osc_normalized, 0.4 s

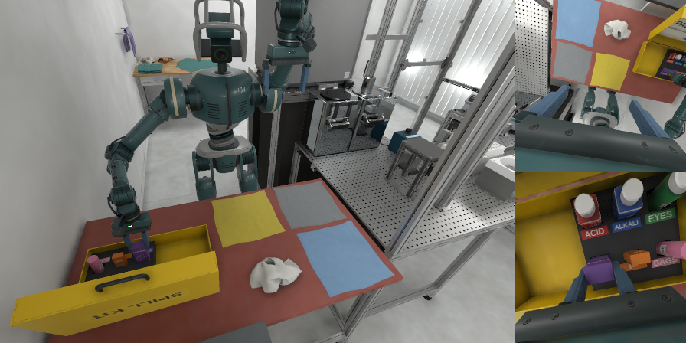R 505 -414 108, 21 0 -98, 0 -100 0, 43. L 445 111 606, 0 0 -100, 0 -100 0, 110. Base. Camera 1117 -199 843, -75 26 -60, 30 95 4

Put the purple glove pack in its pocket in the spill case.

[0.000, 0.001, -0.035, 0.000, 0.000, 0.000, 0.39, 0.000, 0.000, 0.000, 0.000, 0.000, 0.000, -1.00, 0.000, 0.000, 0.000]
